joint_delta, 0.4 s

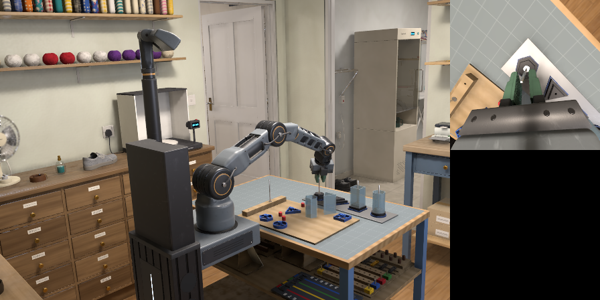R joints 3 60 55 26 53 112, 720 29 110, 27 34 -90, 78 -63 0, 17. Torso joints 555. Base. Camera -852 -1131 695, 64 74 -22, 75 -66 -6

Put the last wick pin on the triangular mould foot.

R500498493497508505500 B500500500
